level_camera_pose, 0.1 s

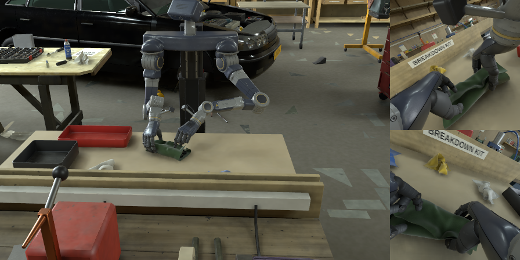R -196 903 1709, 22 97 -12, -45 -1 -89, 49, tips 15 14 124, 21 78 125, 4 78 125, -13 72 122, -28 74 109. L -92 879 1693, -37 91 -19, 45 35 82, 17, tips 15 -25 124, 16 -70 126, 6 -44 81, -10 -40 66, -22 -39 59. Base. Camera 1744, 0 43 90, 100 1 0
R451726677522597488455499411049t500500500i500500500m500500500r500500500l500500500 L477720673463591481545535582017t500500500i500500500m500500500r500500500l500500500 B500500500

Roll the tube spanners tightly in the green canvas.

R451726677522597488455499411046t500502500i500499499m500499500 L477719672464592484545532583010t500496500i500506500m500500493
